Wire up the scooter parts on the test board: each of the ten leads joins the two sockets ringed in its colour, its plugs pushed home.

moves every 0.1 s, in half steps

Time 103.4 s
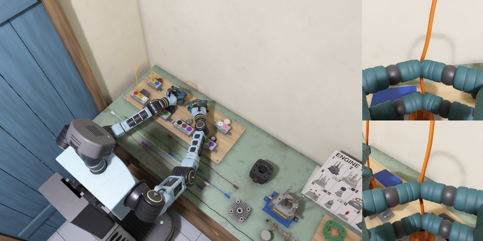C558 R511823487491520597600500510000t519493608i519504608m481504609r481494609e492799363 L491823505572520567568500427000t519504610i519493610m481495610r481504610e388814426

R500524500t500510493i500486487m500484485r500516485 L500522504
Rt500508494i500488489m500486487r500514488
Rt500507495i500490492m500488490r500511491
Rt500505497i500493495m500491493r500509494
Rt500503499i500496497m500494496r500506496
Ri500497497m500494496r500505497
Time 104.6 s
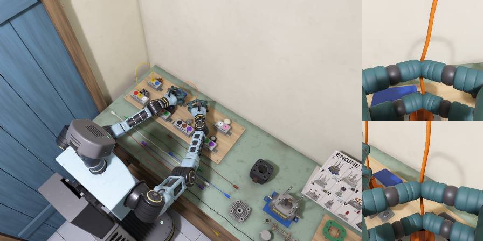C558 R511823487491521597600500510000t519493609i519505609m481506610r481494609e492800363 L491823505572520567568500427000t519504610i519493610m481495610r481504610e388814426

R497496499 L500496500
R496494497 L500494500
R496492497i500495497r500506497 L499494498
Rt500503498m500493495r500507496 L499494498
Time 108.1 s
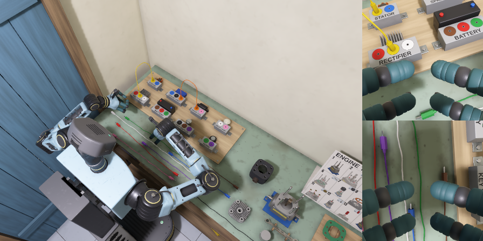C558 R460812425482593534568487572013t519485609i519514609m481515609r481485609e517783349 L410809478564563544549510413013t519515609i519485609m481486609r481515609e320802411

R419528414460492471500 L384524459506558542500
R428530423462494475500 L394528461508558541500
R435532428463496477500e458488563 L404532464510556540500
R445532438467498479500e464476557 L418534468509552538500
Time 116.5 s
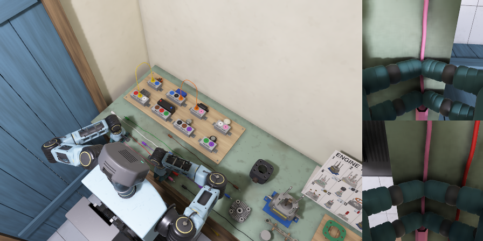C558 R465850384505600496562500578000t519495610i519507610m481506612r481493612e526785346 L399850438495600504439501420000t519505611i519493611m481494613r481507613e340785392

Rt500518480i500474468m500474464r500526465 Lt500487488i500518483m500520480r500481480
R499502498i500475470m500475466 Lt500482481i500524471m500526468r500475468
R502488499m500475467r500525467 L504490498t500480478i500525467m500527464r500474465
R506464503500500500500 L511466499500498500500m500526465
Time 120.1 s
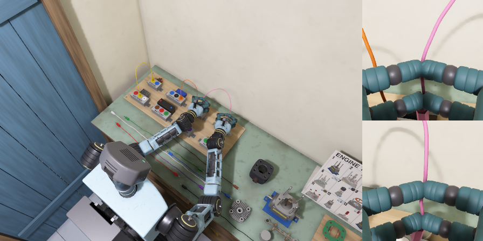C558 R554814455541521589591499458000t519496609i519506609m481504610r481495610e520808330 L522814482552521583585499447000t519504609i519494610m481496610r481505610e427813398

Rt500511491i500484486m500483484r500517484
Rt500510492i500485487m500485486r500516486
Ri500485487
hold
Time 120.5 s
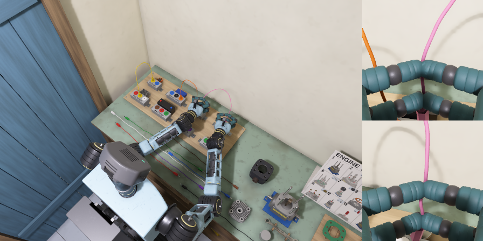C558 R554814455541521589591500458000t519496609i519506609m481504610r481494610e520808330 L522814482552521583585500447000t519504609i519494610m481496610r481505610e427813398

L497500499
R497496499
hold
L497498499
R499498498
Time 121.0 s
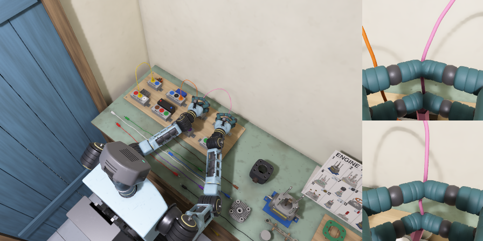C558 R554814455541521589591499458000t519496609i519506610m481504610r481494611e520808330 L522814482552521583585500447000t519504609i519494610m481496610r481505610e427813398

hold
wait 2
R504504491 L497504499
R509510482 L495508498
R512514476 L493512499
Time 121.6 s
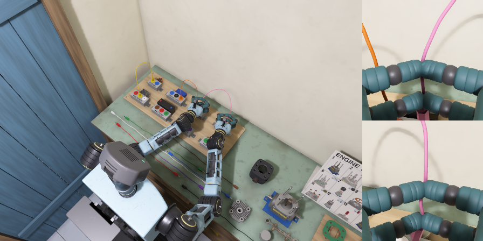C558 R555815454541521589591499458000t519496609i519506610m481504610r481494611e520808329 L521815482552521583585500447000t519504609i519494610m481496610r481505610e427813398

R512514476 L493514499
R508516485 L496516502
R504518495 L499518503
R502518504 L502518504
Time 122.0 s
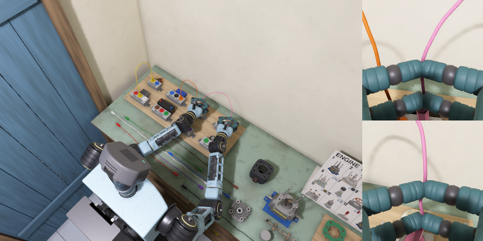C558 R556817451541521589591500458000t519496609i519506610m481504610r481494611e521810327 L521817482552521583585500447000t519504610i519494610m481496610r481505610e426814397

R500516504 L502514504
R499512503 L501512502
R498506501
R494504501 L499504494
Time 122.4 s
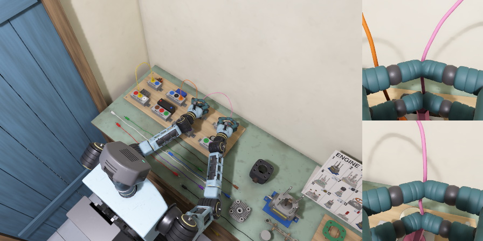C558 R557820452541521589591499458000t519496609i519506610m481504610r481494611e519810328 L521820483552521583585500447000t519504610i519494610m481496610r481505610e427813397

R488504504i500483485m500483484r500517483 L496506488
R484504504t500512489i500481482m500481481r500520480 L496506484
R486504503t500514487i500479478m500479477r500522476 L494504485
R489504501t500515485i500477475m500478474r500523473
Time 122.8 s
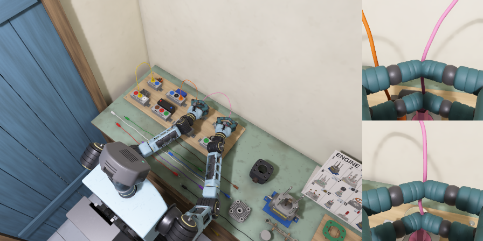C558 R555820453541521589591499458000t519496609i519506610m481504610r481494610e518810329 L521820481552521583585500447000t519504609i519494610m481496610r481505610e427814396

Rt500516483i500476471m500476470r500525469 L497502495
Rt500518481i500475468m500475467r500526466
L499502498
hold
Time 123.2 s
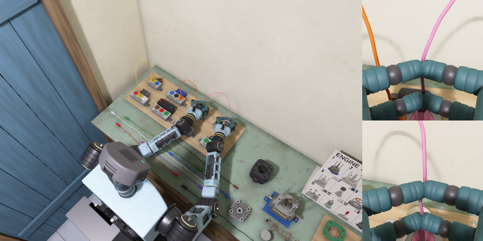C558 R554820453541521589591499458000t519496608i519506609m481504610r481494610e517810329 L520820481552521583585500447000t519504609i519494610m481496610r481505610e426815396

hold
hold
R500512500 L500510500
R501518502 L501516502
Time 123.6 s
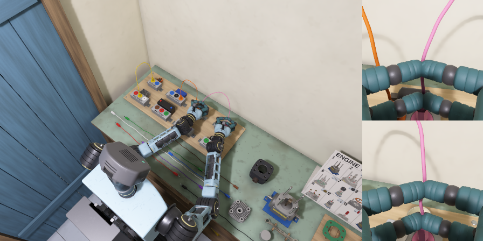C558 R554820453541521589591499458000t519497608i519506609m481504610r481494610e517810329 L521820481552521583585500447000t519504609i519494610m481496610r481505610e426815396

R500522500e497500504 L499518503
R499520498 L496518502
R503522496 L497520499
R508526498 L500522500
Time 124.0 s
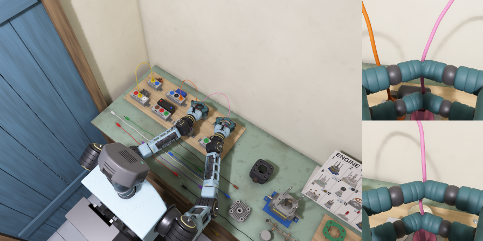C558 R553821453541520589591500459000t519497608i519506609m481504610r481495610e517810329 L520822480552520583585500447000t519504609i519494610m481496610r481505610e427815395

R509528500 L504522503
R506530503 L504522507
R506530503 L501522506
R504524503 Lm500525466
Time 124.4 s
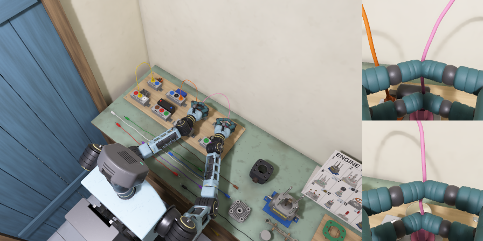C558 R554823453541521589591500459000t519497608i519506609m481504610r481495610e517810330 L521823480552520583585500447000t519504609i519494610m481496610r481505610e427814395

L498522505r500475467
hold
L500522504
hold
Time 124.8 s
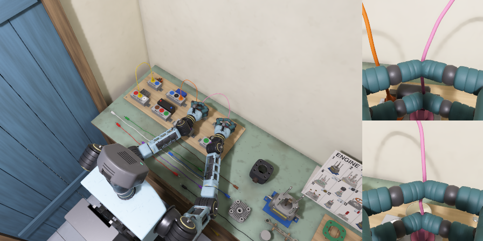C558 R554823453541520589591499459000t519497608i519506609m481504610r481495610e517810330 L521823480552520583584500447000t519504609i519494610m481496610r481505610e427814395

hold
R504512503 L500512504
R503504501 L499504503e493502504
R501498502 L498498501
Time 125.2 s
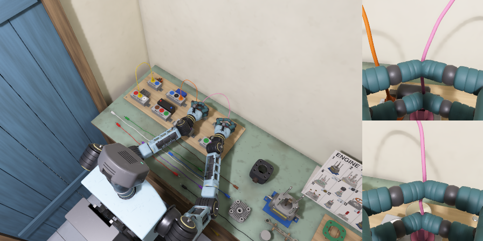C558 R554823453541521589591499459000t519497608i519506609m481504610r481495610e517810329 L521823481552521583585500447000t519504609i519494610m481496610r481505610e427814396

R500494500 L497496499
R499492498 L497494499
R497490499 L496494497
hold
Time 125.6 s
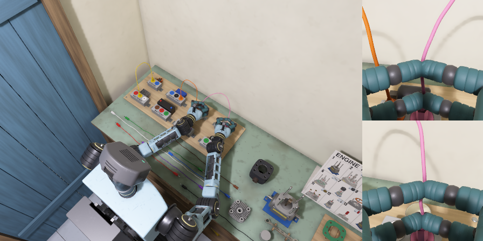C558 R554822453541522589591499458000t519497608i519506609m481504610r481495610e518810329 L521822481552521583585500447000t519504609i519494610m481496610r481505610e426815396

Rt500516484i500476472m500476470r500524470
Rt500517481i500475468m500475466r500525466
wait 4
L496496497
hold
hold
Rt500517482i500475469m500475467r500525467 Li500525469m500525467
Rt500512488i500480478m500481477r500520477 Lt500487486i500520478m500520477r500480477
Rt500500496i500494492m500495491r500506491 Lt500499495i500506492m500505491r500495491
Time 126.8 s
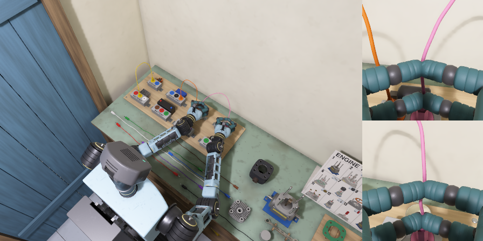C558 R554822453541521589591499458000t519496608i519506609m481504610r481494610e517810328 L521822481552521583585500447000t519504610i519494610m481496610r481505610e426815396

Rt500490500i500507499m500508498r500493498 Lt500509499i500493499m500492498r500508498
Rt500489501i500509500m500510499r500491499 Lt500510500i500491500m500489499r500510499
Rt500491502i500510501m500511501r500490500 Lt500509501i500490501m500489500r500510500
Rt500496501i500505501m500506501r500495501 Lt500504501i500494501m500494501r500506501
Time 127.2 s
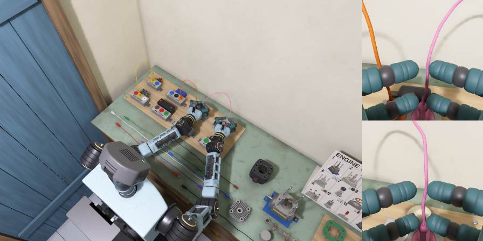C558 R554821453541521589591499458010t519486609i519513609m481513608r481487609e517810329 L520821480552521583585500447011t519514609i519487609m481487609r481513608e426815396

Rm500502501 Li500498500r500501500
R499498494 L498496496m500501500
R491482478 L485482481t500499500
R481464460499498498500 L469464467501502502500m500501500r500500501
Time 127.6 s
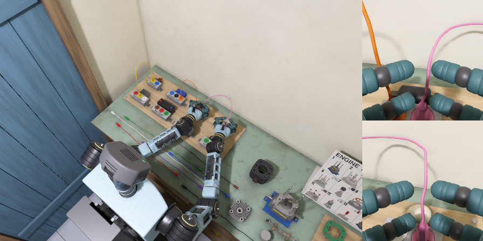C558 R554821452541521589591500458013t519485609i519515609m481515609r481485609e518811328 L520821480552521583585500447014t519515609i519485609m481485609r481515608e425815395

R472454451485492492500 L453454462499510512500r500500501
R462452450469484484500e575474458 L444450466497520524500
R455458453452476478500 L436456473494530537500
R451468454441470474500 L425462478493538542500e400480580
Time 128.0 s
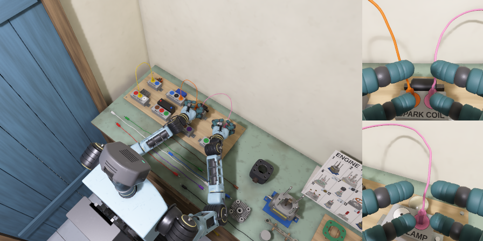C558 R549814445538528588593490463013t519485609i519515609m481515609r481485609e528809320 L513814475555526579581506441013t519514609i519485609m481486609r481515609e414818398

R447474451437468474500 L412468483491544548500
R444478448434468474500 L400472485492546549500
R440484446432466477500 L388480489491546552500
R439490444431466480500 L378486492492548554500
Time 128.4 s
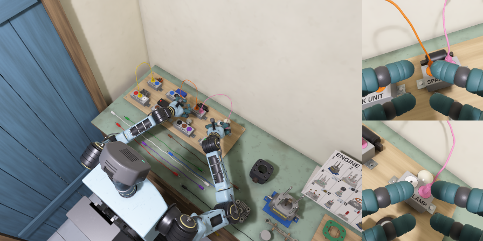C558 R539810436528556578593465492013t519485609i519515609m481515609r481485609e538799320 L495809471563548561557524422013t519514609i519485609m481486609r481515609e395812412

R439498439432468482500 L367494495491550557500
R437504436434468485500 L359500497489550557500
R433510433435468489500 L351508499489550557500
R433516433437468492500e500466538 L346512499489550557500
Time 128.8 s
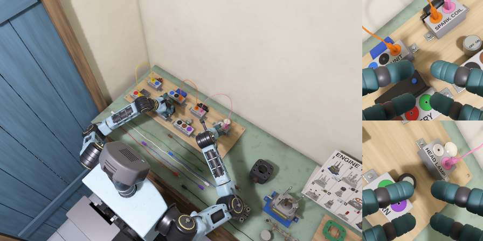C558 R528811425522580556588459524013t519485609i519515609m481515609r481485609e540792326 L472810470558571540523533409013t519514609i519485609m481486609r481515609e375798419

R433522433440468498500 L344522500490550559500
R437530431444468500500 L344528500489550560500
R437536431447468503500 L345538502489550560500
R440546432451466505500 L347544501488550558500
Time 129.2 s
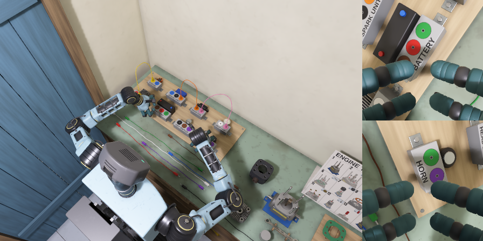C558 R517816413515594531580470552013t519485609i519515609m481515609r481485609e539789330 L446815470540589521484529406013t519514609i519485609m481486609r481515609e360784420

R441552434455464508500e489502513 L353554500489550557500
R442560438457464509500e496496509 L361562498489550557500
R453564445462466509500e498490510 L381566497492546554500
R463564456465470507500e501486511 L403564496493538547500
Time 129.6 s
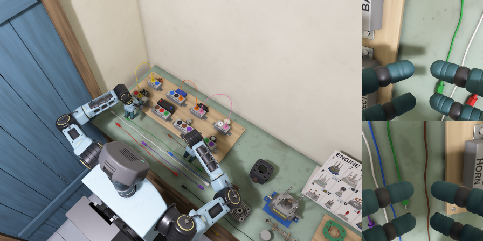C558 R507826402508599509567488573013t519485609i519515609m481515609r481485609e538789332 L422826470513599508450514414013t519514609i519485609m481486609r481515609e354774419

R476558467473478505500e498490513 L430558496494530537500
R483552475480484501500 L453552496494522528500
R490540485488490499500 L472542494498512517500
R494530489 L487530496
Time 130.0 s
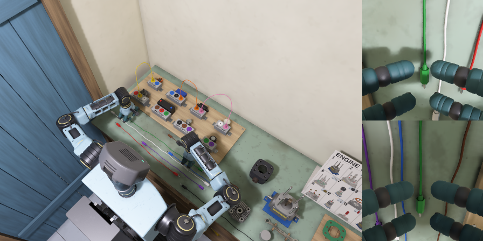C558 R503836398506600497559499581013t519485609i519515609m481515609r481485609e537789333 L412836470496600504437501423013t519514609i519485609m481486609r481515609e354775419

R499518494 L492516497
L496506497501500502500
hold
R499500498
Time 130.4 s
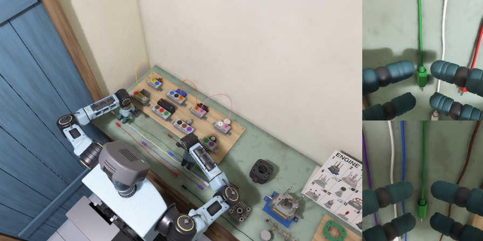C558 R503838397506600496558500581013t519485609i519515609m481515609r481485609e537789333 L411838470495600504436500423013t519514609i519485609m481486609r481515609e354776419

hold
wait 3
L503498496
hold
hold
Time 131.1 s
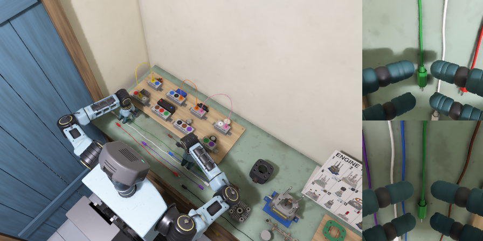C558 R503838398506600496558500581013t519485609i519515609m481515609r481485609e537789333 L411838470495600504436500423013t519514609i519485609m481486609r481515609e355776419

hold
R504512495501502502500 L507512492
R507528492501504502500 L512528489500498500500
R511550490500506500500 L518550486500496500500
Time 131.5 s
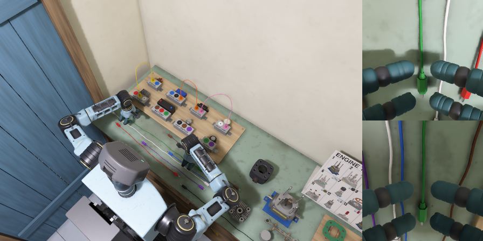C558 R503841397505600496559500581013t519485609i519515609m481515609r481485609e537790332 L413841469495600504437500422013t519514609i519485609m481486609r481515609e355778419

R511564490500506500500 L518562486500494500500
R508556494500506500500 L512554489
R504538495 L505536493
R503520496 L502518495
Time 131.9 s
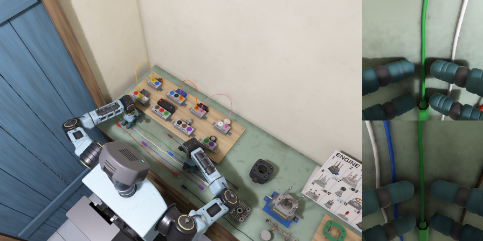C558 R505850396505600495562500579013t519485609i519515609m481515609r481485609e536793330 L415850468495600504439499421013t519514609i519485609m481486609r481515609e358784418

R501510497 L500510496
R501504497
hold
Rt500500501
Ri500500501 Lt500501501i500500501
hold
Rt500500501
Rt500505501i500495501m500495500r500505500 Lt500496501i500504501m500505501r500495500
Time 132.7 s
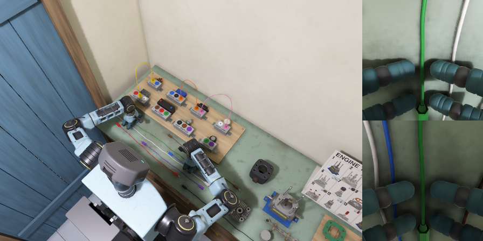C558 R505850396505600496562500579013t519485609i519514609m481515609r481485609e536794330 L415850467495600504439500421012t519514609i519486609m481486609r481515609e358784418

hold
Rt500505500m500495500r500505500 Lt500495500i500505500m500505500r500495500
Rt500505500i500495500m500495500r500505500 Lt500495500i500505500m500505500r500495500
Rt500505500i500495500m500495500r500505500 Lt500495500i500505500m500505499r500495499
